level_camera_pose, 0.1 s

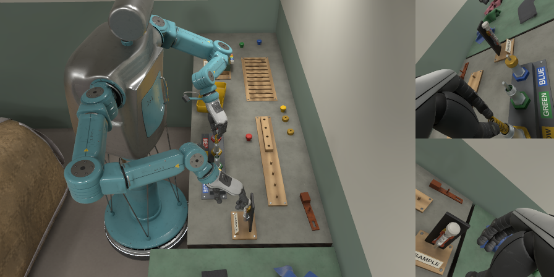R 56 937 662, 0 100 0, 97 0 -25, 42, tips 15 18 124, 24 75 126, 7 76 125. L 27 1006 1030, -1 100 -5, -62 4 78, 2, tips 15 -34 124, 16 -57 125, 7 -45 63. Base. Camera 1139, -1 71 71, 100 1 0
R514734416500600500597500475042t500500500i500500500m500500500 L507752508499600495438504578002t500500500i500500500m500500500 B500500500

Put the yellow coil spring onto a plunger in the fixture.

L507753508499600495438504578000t501489497i502510497
